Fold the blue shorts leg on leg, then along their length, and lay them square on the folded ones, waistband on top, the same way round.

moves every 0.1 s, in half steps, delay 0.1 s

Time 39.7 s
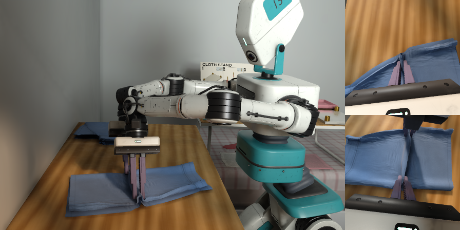C513 R470622580510589456403500477008e503562674 L481623533508592461403499478010e534550514

hold
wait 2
R500504502 L502500498
R500498502 L502494498
R498490502 L500486498
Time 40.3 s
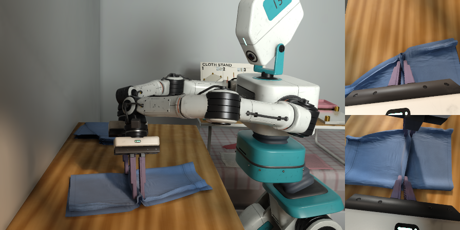C513 R470622580510589456403500477008e503562674 L481623533509591460403500478010e534550514

R500480502502500500500 L500478500
R500472502 L500472500
R500468500 L500468500
R500464500 L500464500
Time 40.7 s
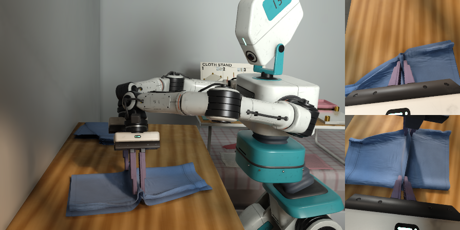C513 R470618580510590457403500477008e503560673 L481618533509591460403500478010e534548514

R500460500 L500462500
R500456500 L500458500e505474506
R500456502 L500456500e507466507
R500454502 L500454500e509462509
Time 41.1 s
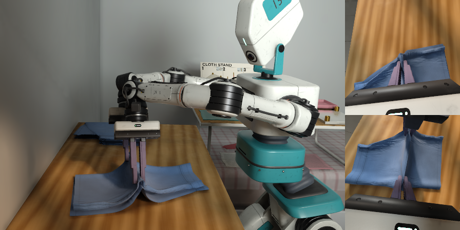C513 R470610580510590457403500478008e503556673 L481610533509591460403500478010e535544515

R500456500 L500456500e509460513
R498462500 L500462498e509462513
R500468500 L500466498e507472509
R500474500 L500474500
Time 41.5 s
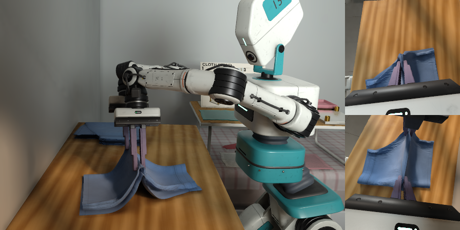C513 R470601580510590457403500478008e504551672 L481601533509591460403500478010e537536518

R500480500 L500480500
R500490500
hold
hold
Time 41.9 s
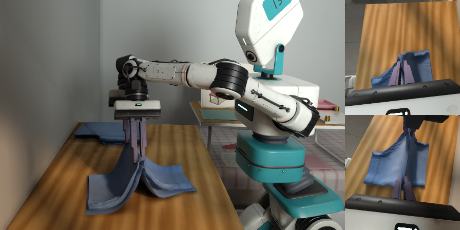C513 R470596580510590457403500477008e504549671 L481596533509591461403500478010e538533518

hold
hold
R500486502 L500486500
R500470502 L500470500e507478509
R500462500 L502462500e509468513
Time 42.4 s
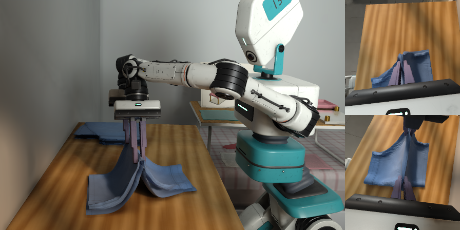C513 R470595580510590457403500477008e504548671 L481595533509591460403500478010e538533519

R500460500 L500458500e509472513
R500458500 L500456498
R500454500 L500454500
R500452502 L502452500e508474515
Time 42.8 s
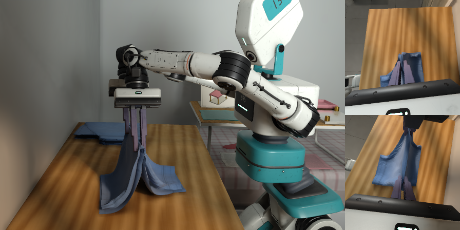C513 R470586580510590457403500477008e506544669 L481586533509591461403500478010e540527521

R500450502 L500452500e510468521
R502450500 L500450500e508472521
R500450500 L500450498
R500450500 L500452498
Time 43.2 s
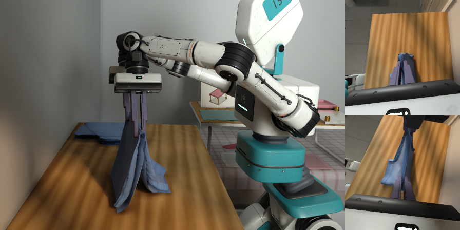C513 R470576580510590457403500478008e508539665 L481576533509591461403500478010e541521525

R500452500 L500454500
R500456500 L500456500e507480523
R502458500 L500456498e509474527
R506458499502504498500 L498458496498504500500e507480523
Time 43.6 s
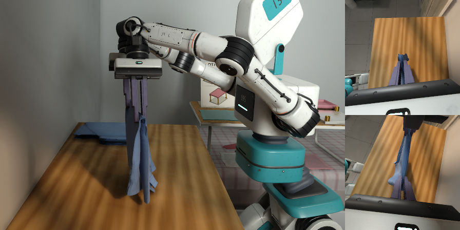C513 R470565580510590457403500477008e511534660 L481565533509591461403500478010e542518529

R510462497502510496500 L495462492498510498500
R515472492501516494500 L493472487498514496500
R521482490501518492500 L490482485496518496500
R523490488501520490500 L488492481496520496500
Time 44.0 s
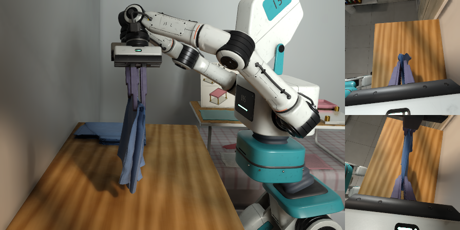C513 R472557579510590457401503484008e514530656 L480557531508591459401502484010e543515533

R524496483501522488500 L488496479496522498500
R526500479499522488500 L486500477496524498500
R527500475499524488500 L485500475496524496500
R527500471497526486500 L485500473498524496500
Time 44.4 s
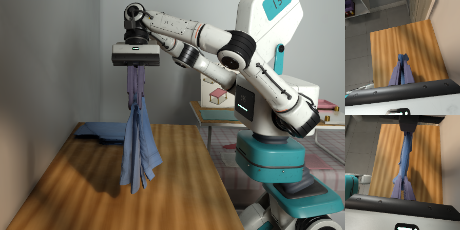C513 R478556575510589456401511500008e514529658 L477556527503590456400503501010e543515531

R529500467497526486500 L485500469496526496500
R530500463497528486500 L485500469496528496500
R532498458494530485500 L483498470496528498500
R531498454492530485500 L482498468494530499500e514496480
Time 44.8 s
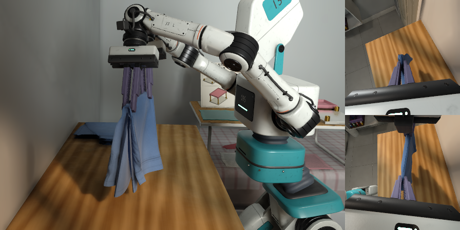C513 R484556568509587452404521520008e514529659 L474556520497588453402507520010e545516527

R531500452493530487500 L482500468494530499500e516496478
R531500450491530487500 L484500467494530499500e515500474
R528498447489532487500 L484500467496530498500
R528500447489532487500e508488495 L485500469496530498500
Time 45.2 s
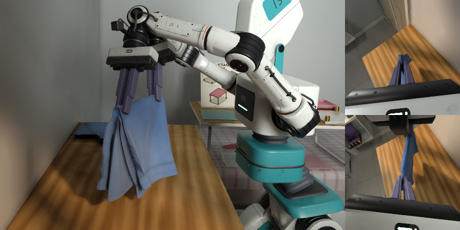C513 R491557557506584445414532540008e514528659 L470556513487587452410510542010e548516522

R528500445491530487500e513484491 L485500471494530499500
R526500445489530489500e511488487 L487500473494530499500
R524498445489530491500e513488487 L487502473494528499500
R523500447489528491500 L488502477496526500500
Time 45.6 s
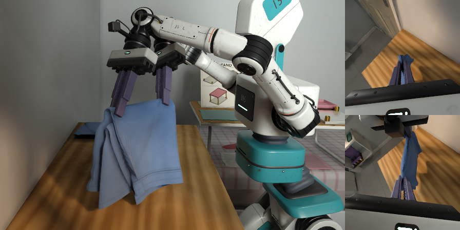C513 R497557544499578438431544557008e517525655 L466557506476585453424513563010e553517515

R521500450487526491500 L489500477496524500500
R519500452487524493500 L492500479496522500500
R517498456489522495500 L492502483496522500500
R516498460491520495500 L494502485496520500500
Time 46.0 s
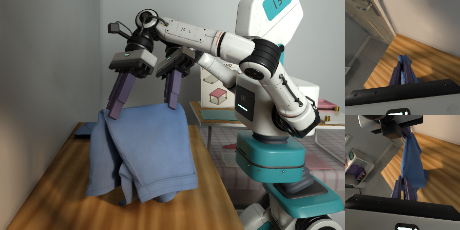C513 R501557534492574433444552564008e519523652 L464557502469584455435515574009e555519510

R512500464491518495500 L497500488496516500500
R506500479 L497500494498510500500
R502498496498504500500
hold
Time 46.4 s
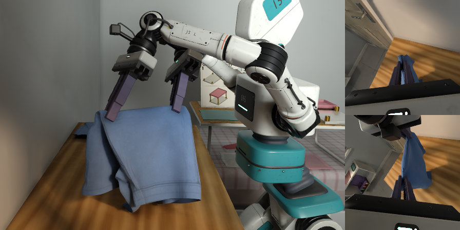C513 R504558526486570431453557568008e523521647 L464557499463583457445517581009e558520507

hold
hold
hold
hold
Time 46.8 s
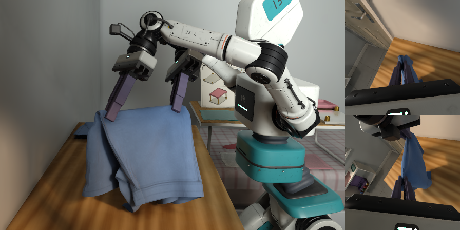C513 R504557527485570431454557568008e523520647 L463557499463583457445517581009e558520507

hold
hold
hold
hold
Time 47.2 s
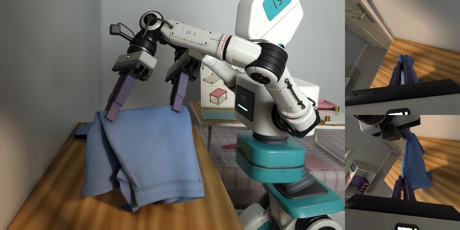C513 R504557527485570431454557568008e523520647 L463557499463583457445517581009e558520507

hold
hold
hold
hold
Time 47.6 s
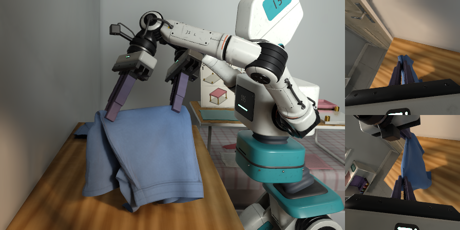C513 R504557527485570431454557568008e523520647 L463557499463583457445517581009e558520507

hold
hold
hold
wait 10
R502512502500502500500 L498512504500502500500
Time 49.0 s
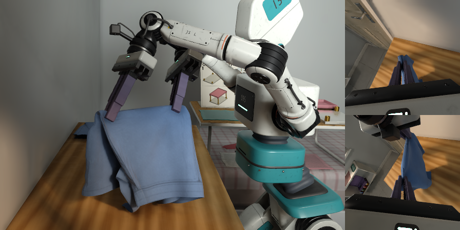C513 R504557527485570431454557568008e523520647 L463557499463583457445517581009e558520507

R503526506500504498500 L499526512500504498500
R505536510500506498500 L498536518500506498500
R505542513500508500500 L497540525500508496500
R506544515500510500500 L497544530500510496500
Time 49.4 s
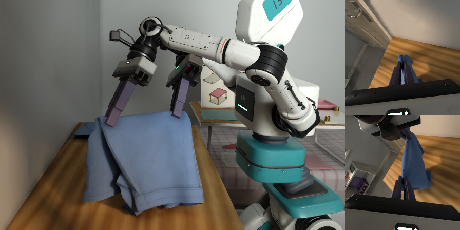C513 R505564528483570431456557569008e523520650 L463564502463583458448518583009e557523505

R506544519500510498500 L498546534500510496500
R507542523502510498500 L496544539500512496500
R507538527502512498500 L497538545500512496500
R507534531502512498500 L497534551497512494500
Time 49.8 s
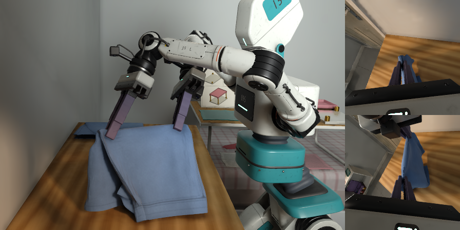C513 R506572532479571433462558572008e523517652 L462572509462584461455520587009e556525505

R508534535502512498500 L496532557497512494500e484498516
R506532540504512498500 L496532561500512496500e482496518
R505530544504512500500 L499532562502512496500e482500518
R505526546504512500500 L497528565500512496500e478500522
